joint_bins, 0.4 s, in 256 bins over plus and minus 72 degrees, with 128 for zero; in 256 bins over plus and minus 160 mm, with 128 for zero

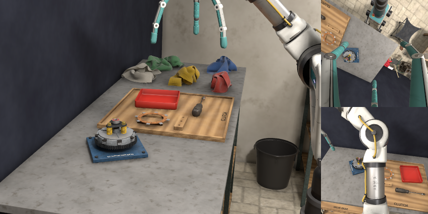R joints 142 0 -91 61 -49 109 159, 417 166 406, 0 -1 -100, 0 100 -1, 175, tips 0 -96 200, 83 48 200, -83 48 200. Torso joints 257. Base. Camera 272 1240 609, 19 -92 -34, -98 -21 2

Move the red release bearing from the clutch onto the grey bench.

128 127 128 127 128 128 128 255 128 128 128 128 128 128 128 128 128 128 129 125 128
